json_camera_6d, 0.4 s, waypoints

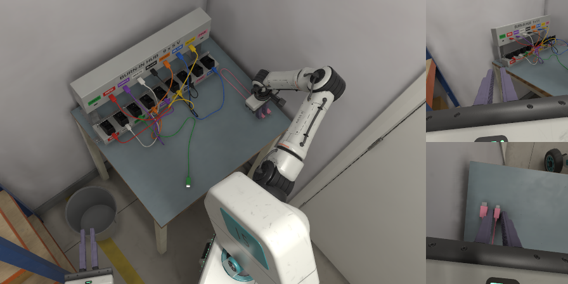R 194 -115 1668, 8 37 92, -75 63 -18, 20. L -376 276 1249, -19 -83 52, 98 -10 20, 16. Base. Camera 2254, 10 -39 -91
{"right": {"position": [0.194, -0.115, 1.668], "rotation": [0.650, 0.682, -0.335, -0.755, 0.629, -0.185], "gripper": 0.020}, "left": {"position": [-0.376, 0.276, 1.249], "rotation": [0.109, -0.542, -0.833, 0.975, -0.105, 0.195], "gripper": 0.016}, "base": [0.000, 0.000, 0.000]}

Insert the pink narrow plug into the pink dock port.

{"right": {"position": [0.194, -0.114, 1.669], "rotation": [0.655, 0.682, -0.325, -0.752, 0.630, -0.192], "gripper": 0.000}, "left": {"position": [-0.376, 0.275, 1.250], "rotation": [0.109, -0.543, -0.833, 0.975, -0.105, 0.195], "gripper": 0.016}, "base": [0.000, 0.000, 0.001]}
